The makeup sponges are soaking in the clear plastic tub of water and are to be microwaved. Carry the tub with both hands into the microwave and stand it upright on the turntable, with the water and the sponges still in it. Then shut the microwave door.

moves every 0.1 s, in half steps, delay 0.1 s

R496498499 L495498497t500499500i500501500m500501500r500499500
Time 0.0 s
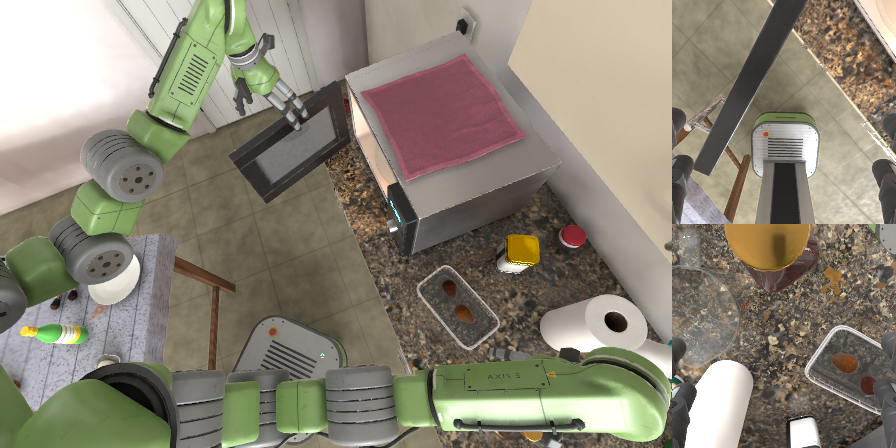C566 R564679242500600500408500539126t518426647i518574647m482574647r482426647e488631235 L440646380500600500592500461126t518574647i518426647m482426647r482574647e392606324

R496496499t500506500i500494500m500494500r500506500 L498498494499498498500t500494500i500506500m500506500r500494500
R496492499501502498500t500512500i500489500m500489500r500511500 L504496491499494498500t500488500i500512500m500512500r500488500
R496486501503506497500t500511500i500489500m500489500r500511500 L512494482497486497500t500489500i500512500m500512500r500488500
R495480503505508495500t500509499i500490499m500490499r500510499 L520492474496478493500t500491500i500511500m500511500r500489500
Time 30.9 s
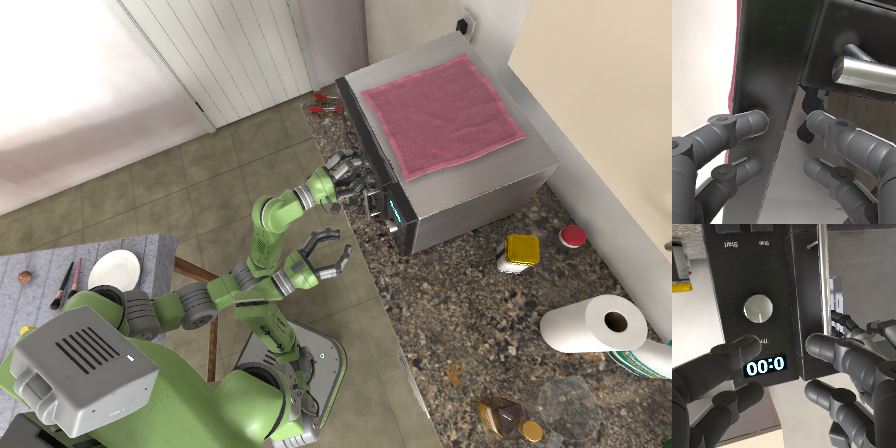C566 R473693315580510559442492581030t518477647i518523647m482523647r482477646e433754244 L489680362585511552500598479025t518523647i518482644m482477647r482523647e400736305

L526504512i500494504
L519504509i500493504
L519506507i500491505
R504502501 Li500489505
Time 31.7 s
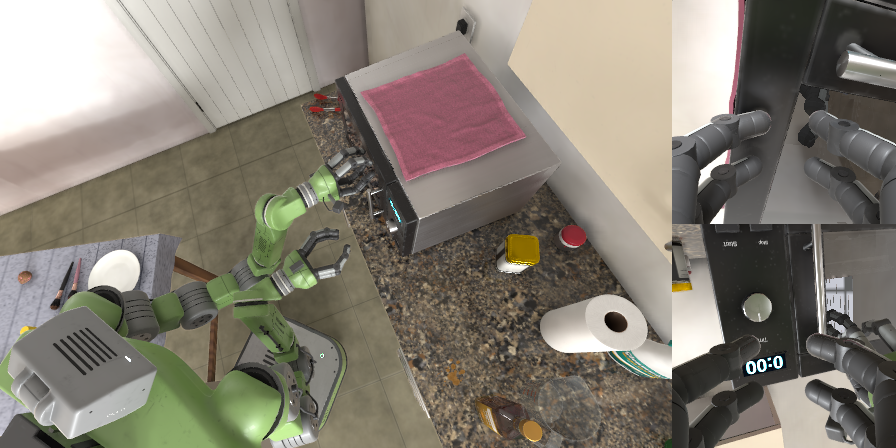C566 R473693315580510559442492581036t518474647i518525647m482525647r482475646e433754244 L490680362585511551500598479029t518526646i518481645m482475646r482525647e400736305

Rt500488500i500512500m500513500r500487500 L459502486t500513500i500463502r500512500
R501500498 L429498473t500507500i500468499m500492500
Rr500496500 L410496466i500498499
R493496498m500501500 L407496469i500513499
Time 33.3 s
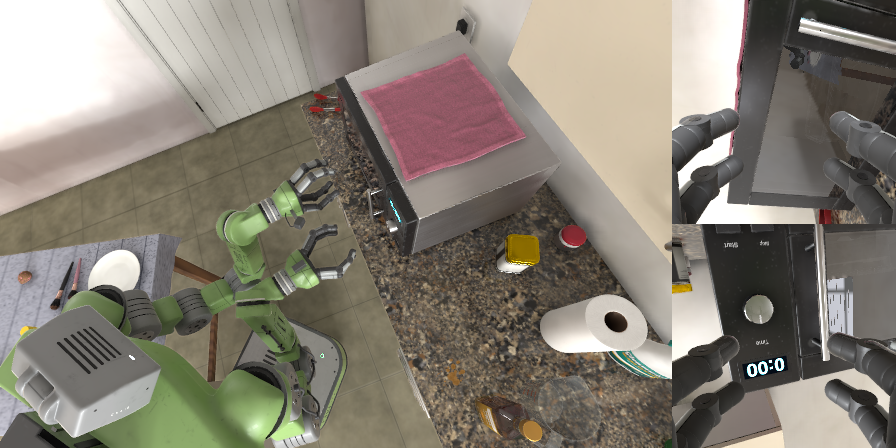C566 R474693315580510559442492581059t518462647i518537647m482538647r482463647e433754244 L467680354584512552500598478060t518538646i518462647m482463647r482537647e391744303

hold
L499500498
hold
hold
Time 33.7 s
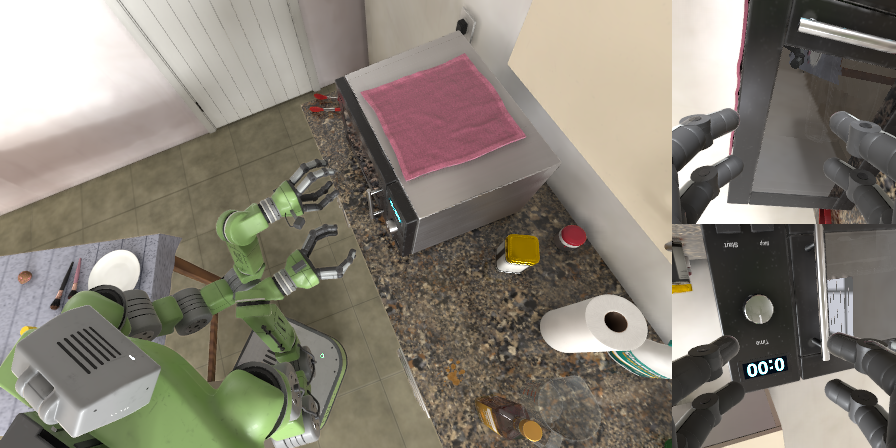C566 R474693315580510559442492581059t518462647i518537647m482538647r482463647e433754244 L468681354584512552499598478060t518538646i518462647m482463647r482537647e391744303

hold
L498498499
hold
hold
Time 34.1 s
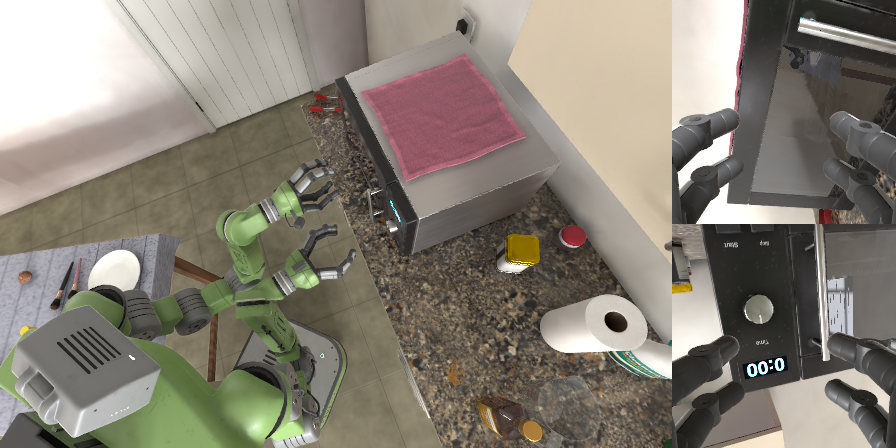C566 R474693315580510559442492581059t518462647i518537647m482538647r482463647e433754244 L467681354584512552499598478060t518538646i518462647m482463647r482537647e390744303

hold
hold
hold
hold
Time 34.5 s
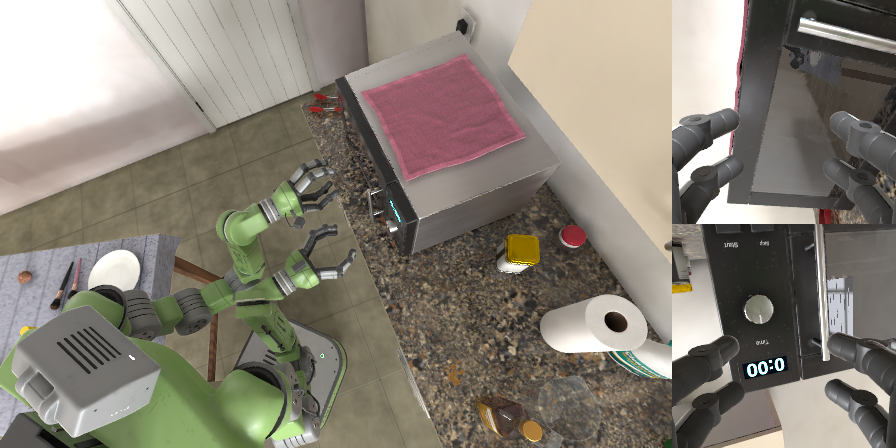C566 R474693315580510559442492581059t518462647i518537647m482538647r482463647e433754244 L467681354584512552499598478060t518538646i518462647m482463647r482537647e391744303

hold
hold
hold
hold
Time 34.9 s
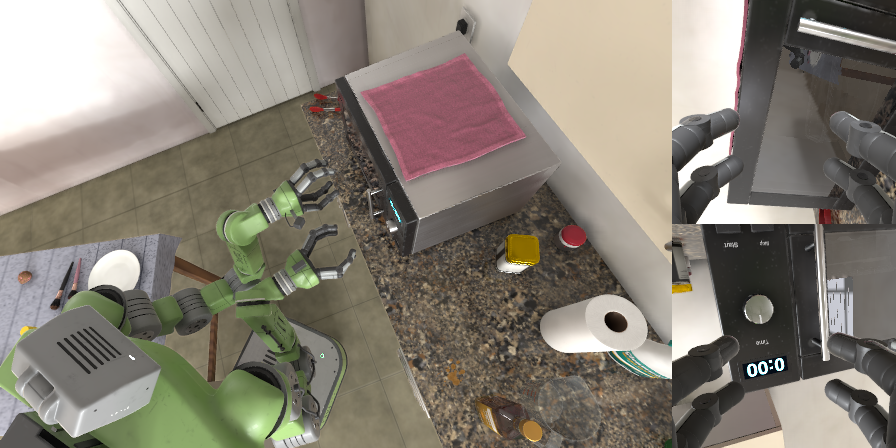C566 R474693315580510559442492581059t518462647i518537647m482538647r482463647e433754244 L467681354584512552499598478060t518538646i518462647m482463647r482537647e391744303

done
